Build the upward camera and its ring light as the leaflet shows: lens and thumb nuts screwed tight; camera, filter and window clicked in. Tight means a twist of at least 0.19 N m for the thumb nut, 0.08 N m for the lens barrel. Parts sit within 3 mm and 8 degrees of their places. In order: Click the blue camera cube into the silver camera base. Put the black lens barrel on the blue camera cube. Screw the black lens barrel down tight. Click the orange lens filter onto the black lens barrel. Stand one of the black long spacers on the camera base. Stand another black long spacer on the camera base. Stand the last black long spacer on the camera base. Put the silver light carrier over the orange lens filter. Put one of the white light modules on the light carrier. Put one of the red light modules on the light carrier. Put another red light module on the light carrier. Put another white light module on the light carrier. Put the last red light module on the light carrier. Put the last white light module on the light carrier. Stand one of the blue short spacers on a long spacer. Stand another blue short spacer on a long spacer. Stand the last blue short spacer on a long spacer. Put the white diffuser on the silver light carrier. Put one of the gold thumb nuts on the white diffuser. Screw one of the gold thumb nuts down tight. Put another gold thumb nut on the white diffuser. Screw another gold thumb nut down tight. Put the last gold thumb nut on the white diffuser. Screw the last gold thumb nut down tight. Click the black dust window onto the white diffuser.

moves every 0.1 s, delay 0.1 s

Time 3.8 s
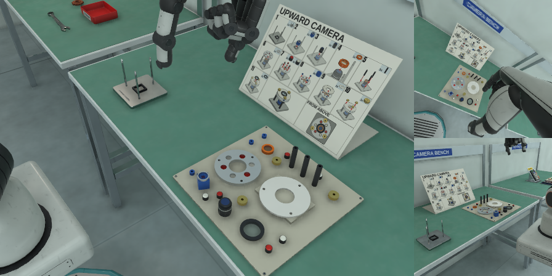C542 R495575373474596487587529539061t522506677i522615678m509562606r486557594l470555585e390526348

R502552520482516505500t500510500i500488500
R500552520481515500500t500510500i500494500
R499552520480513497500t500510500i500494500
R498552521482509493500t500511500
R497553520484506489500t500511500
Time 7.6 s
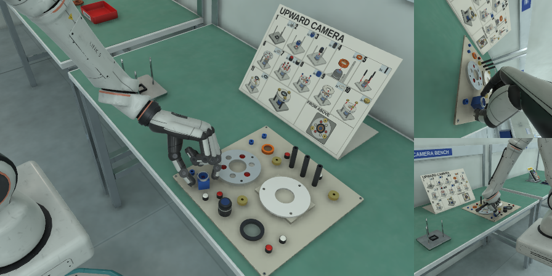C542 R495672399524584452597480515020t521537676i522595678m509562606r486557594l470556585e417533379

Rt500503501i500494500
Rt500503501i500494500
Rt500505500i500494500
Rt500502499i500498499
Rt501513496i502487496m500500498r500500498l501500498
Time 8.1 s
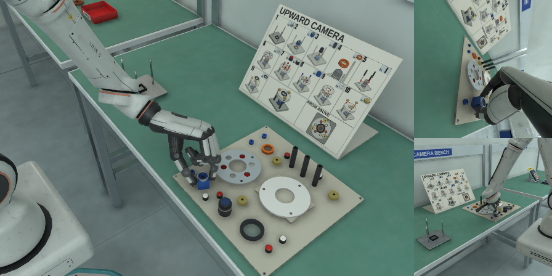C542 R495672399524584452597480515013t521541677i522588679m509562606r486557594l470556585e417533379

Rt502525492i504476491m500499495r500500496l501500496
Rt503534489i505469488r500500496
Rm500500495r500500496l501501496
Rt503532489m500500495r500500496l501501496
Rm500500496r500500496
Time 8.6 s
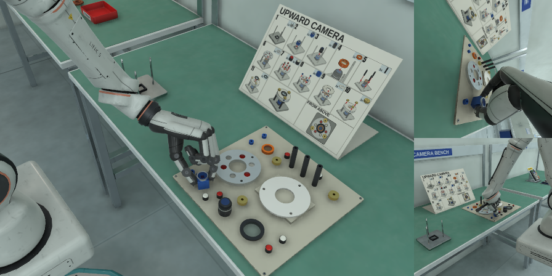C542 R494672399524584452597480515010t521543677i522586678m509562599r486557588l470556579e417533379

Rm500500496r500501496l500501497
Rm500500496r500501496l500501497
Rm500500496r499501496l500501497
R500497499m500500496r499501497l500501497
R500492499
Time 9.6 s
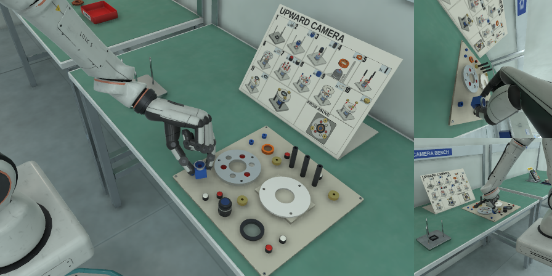C542 R491663405526584452596480517011t522543676i522587678m510563589r486560580l469559572e411530374

R477488541500494501500
R476487543500494501500
R475487545500494501500
R475487545500494501500
R475487545500494501500
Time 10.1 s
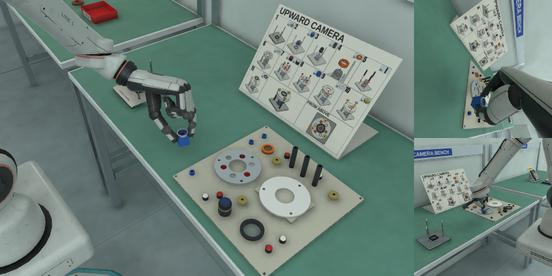C542 R479656429531584455594480528011t522543676i522587678m510564589r485561579l469559572e406531379

R475488544501494501500
R475487544501494501500
R475487543500494501500
R476487544500494501500
R476487544501494501500
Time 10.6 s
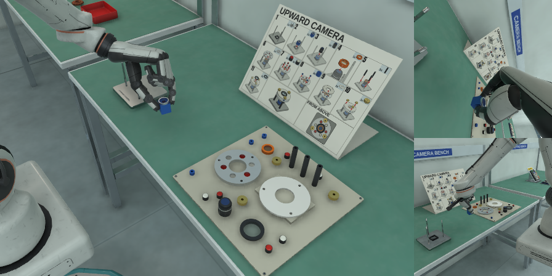C542 R466649454536583458590481539011t522543676i522587678m510564589r485561579l469559572e402534387

R475487544501493500500
R475487543500493500500
R475487545500494501500
R476487544501494501500
R476486544501494500500
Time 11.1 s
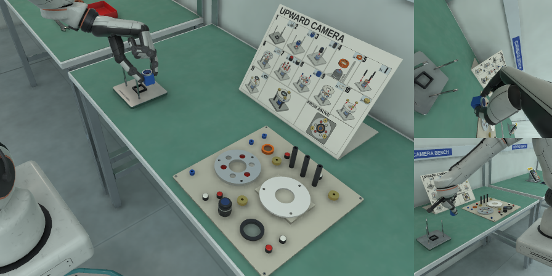C542 R452642479540584462585481549011t522543676i522587678m510564589r485561579l469559572e398539397

R476487541501494500500
R478488538501494501500
R482493533501495501500
R487503524501496500500
R492512514501497500500
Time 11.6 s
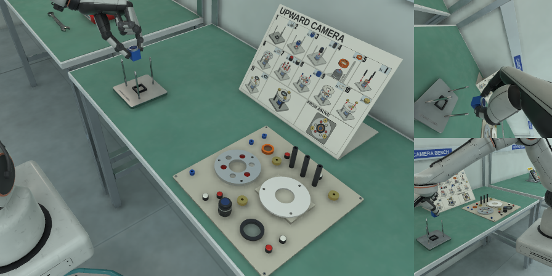C542 R441637501543584467580481557011t522543676i522587678m510564589r485561579l469559572e394546406

R497517504
R500520499
R500522498
R500521499
R500520499
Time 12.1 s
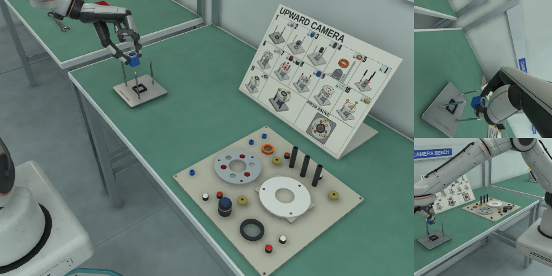C542 R439648504544584468579481558011t522543676i522587678m510564589r485561579l469559572e393550411

R501521498
R501520498
R500520498
R500520499
R500519499
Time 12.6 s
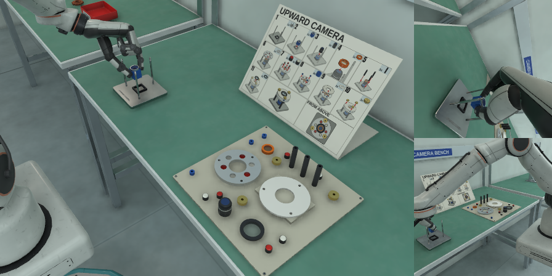C542 R440660503544584468579481558011t522543676i522587678m510564589r485561579l469559572e393555415

R500518498
R500512498
hold
R500499499
hold
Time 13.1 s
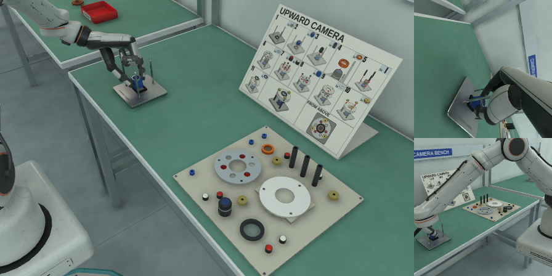C542 R440667503544584468579481558011t522543676i522587678m510564589r485561579l469559572e393557417

hold
R501498500500500502500
R502499501499500504500
R503501501499501504500
R502503500
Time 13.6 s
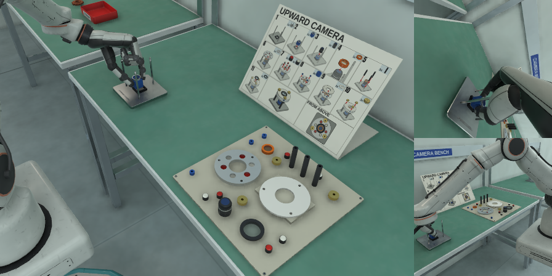C542 R440667504540585467580485558011t522543676i522587678m510564589r485561579l469559572e394557417

R500504499
R499504499
R499506499
R500508498
R500507498
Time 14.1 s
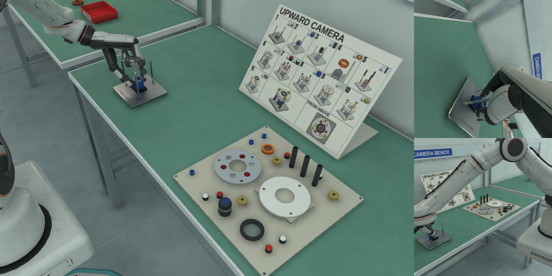C542 R440669504540585467580485558010t518544676i522587678m510564589r485561579l469559572e394558418

Ri506468487
R499502499
hold
hold
R499500499
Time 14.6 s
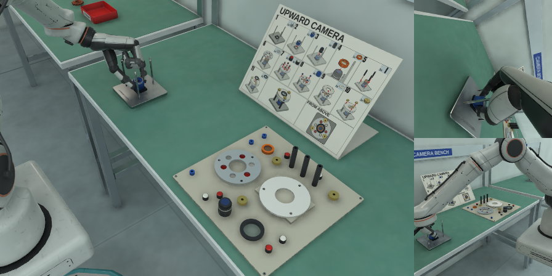C542 R440670504540585467580485558009t518545676i524586678m510564589r485561579l469559572e394559419

R499499499t508529490
R500499498
hold
hold
R499497499
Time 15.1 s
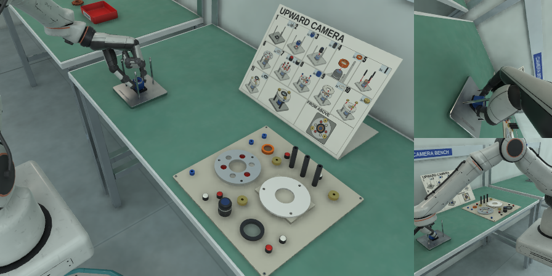C542 R440670504540585467580485558010t520544676i524587678m510564589r485561579l469559572e394558418

R500495499499500499500
R500496499496500497500
R500497499494500496500
R500498499493500495500
R500498499492501494500
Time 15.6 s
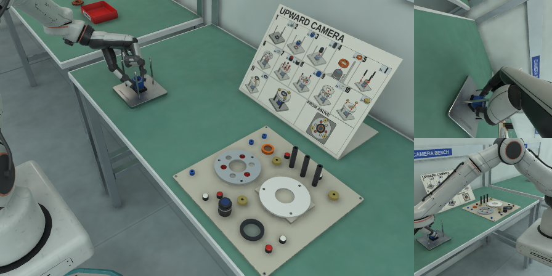C542 R441668504544580460579486559011t521543676i524587678m510564589r485561579l469559572e393561421

R500499499492501494500
R500499499495500496500t506531489i503470488
R500499498498500498500
R500499498499500499500
hold
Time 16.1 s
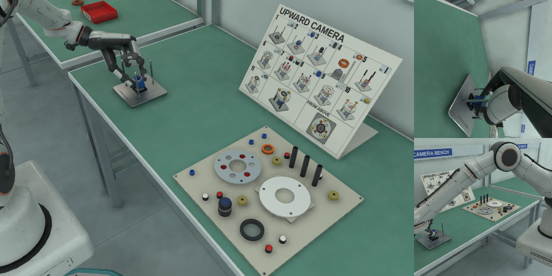C542 R441668503548574453579486560011t524543676i522587678m510564588r485561579l469559572e392566424

R500499499
hold
R500499500498499501500
R500499500495498502500
R501499501492498503500
R501500501491498504500t502531489
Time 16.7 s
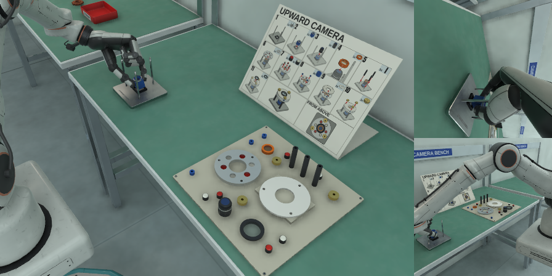C542 R441668504548572450578491562011t524543676i522586678m510564588r485561579l469559572e392568425

R500500501493498503500
R500499500495499502500
R500499499
hold
hold
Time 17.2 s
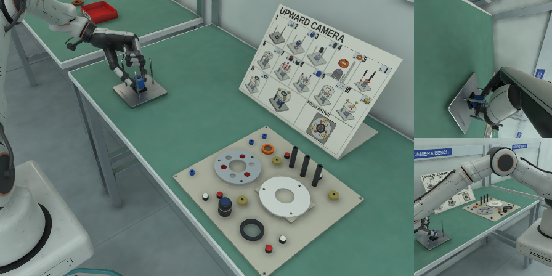C542 R441668504546568443577501564011t524543676i522587678m510564588r485561579l469559572e393570427

hold
hold
R500499499500498501500
R499500500501497501500t501531489i506469488
R499502499501498501500
R500504499
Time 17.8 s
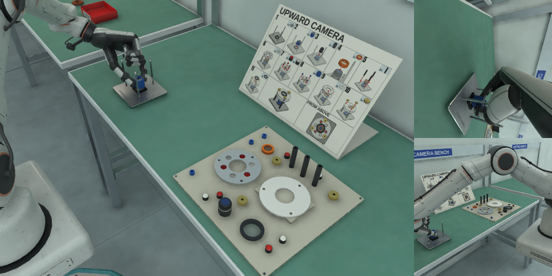C542 R441668505547569445575501566011t523543676i525587678m510564588r485561579l469559572e393569426

R500505499
R499507498
R499509498t508530490
R499510498
hold
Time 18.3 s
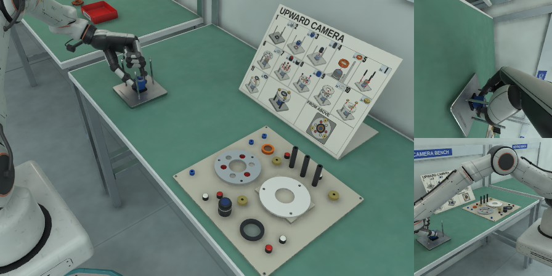C542 R441670505547569445575501566010t517544676i527587678m510564588r485561579l469559572e393570427

Rt512530490i501469487
hold
hold
R501504497t514530490
R501501497
R501500498t515530490
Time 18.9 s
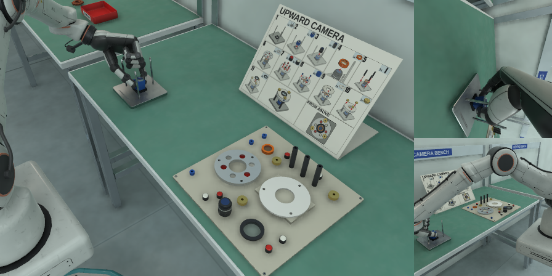C542 R441670505547569445575502566010t517544676i525587678m510564588r485561579l469559572e393570426

R500499498
R500499498
hold
R500500499t513531489
hold
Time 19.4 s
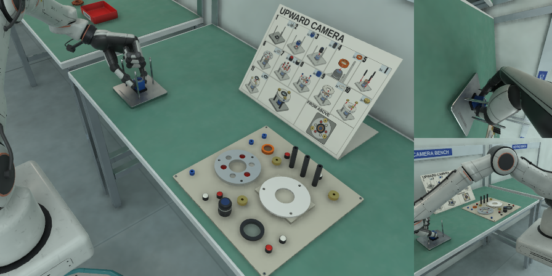C542 R441670504547569445575502566011t523543676i525587678m510564588r485561579l469559572e393570426

Rt507524492i502476491
R500498499t500509498i500492498
R500496500t497500500i500501500
R500496500501500499500t497499500i500501500
Rt498499500i500502500
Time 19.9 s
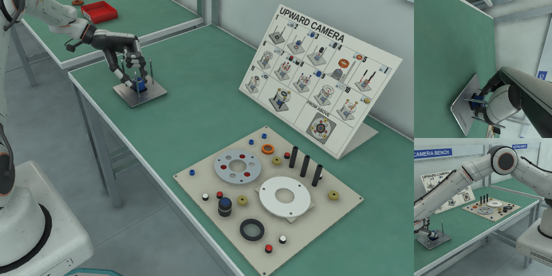C542 R441669505547569445575501566014t523541677i525589679m510564588r485561579l469559572e393569426

R499498498502501500500t499499500i500502500
R499498498504503501500t500495499i500506499m500499503r500499502l500499502
R499497497505504502500t499496500i498506500m500499508
R500496497506505502500t499498500i497504500m499499508r500497508l500499506
R500496498505504502500m499500509r500498506l502496506
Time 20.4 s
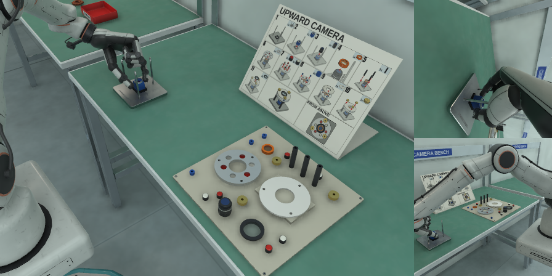C542 R440669504543574448579498562021t522536677i523596678m509563596r486559583l468558575e393567425

R499497498504503502500m500500503l502498507
Ri499500500m500500503r501498505l501499506
Rm500500503
Rr500500503
Rm500500503r499501502l500500501
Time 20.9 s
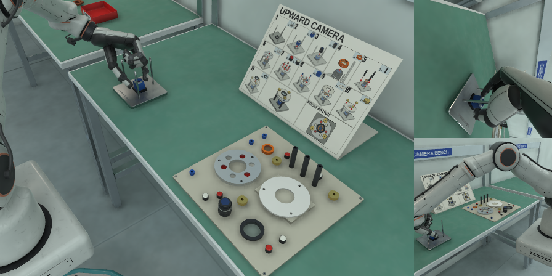C542 R440668504540577450580497559021t522537677i522596678m509562602r486556591l470556584e394566424

Rm500500503r499501502
R501501498r500500502
R502503498m500500502
R502502498l501500500
hold
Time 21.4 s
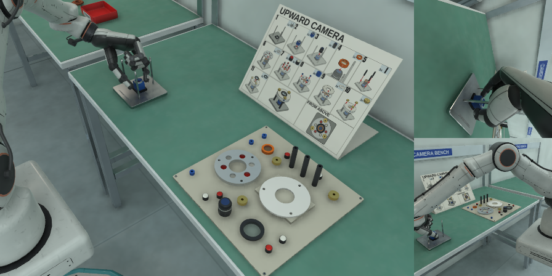C542 R441669504540576450580497559021t522537677i522596678m509562605r486557594l469556584e394566424

hold
Rt500503500i500496500
Rt500505500i500494500
Ri500494500
Rt499504500i500494500
Rt499504500i500493500
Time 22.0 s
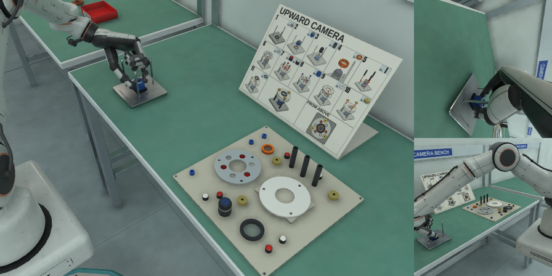C542 R441669504540577450580497560013t522542677i522590679m509562606r486557594l470556584e394566424

Rt499500500i500497499
Rt501511497i502487496m500500498r500501498l500500498
Rt502523492i504476491m500499495r500500496l501500496
Rt503532488i505469487r500500496
Rt503531489m500500495r500500496l501501496
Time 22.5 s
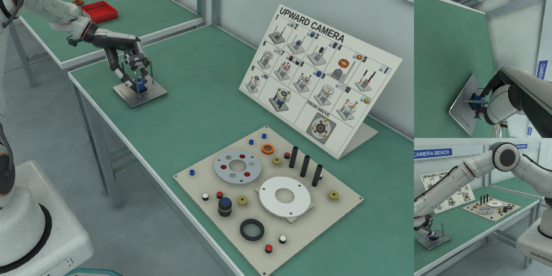C542 R441669504540577450580497559009t522544676i522587678m509562602r486557590l470556581e394566424

Ri506468488m500500495r500500496l501501496
Rm500500496r500501496
Rm500500496r500501496l500501497
Rm500500496r499501496l500501497
R499501499i503467487m500500496r499501496l500501497
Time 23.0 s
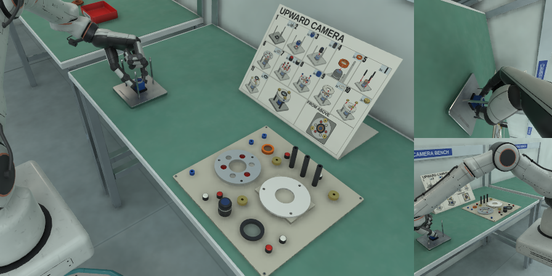C542 R441669504540576450580497559009t522544676i525588679m509562594r486558583l470558575e394566424

R499502499m500500496l500501497
R499504499t503530490m500501497r500502498l500501498
R499505499
Rm500502498r500502499
hold
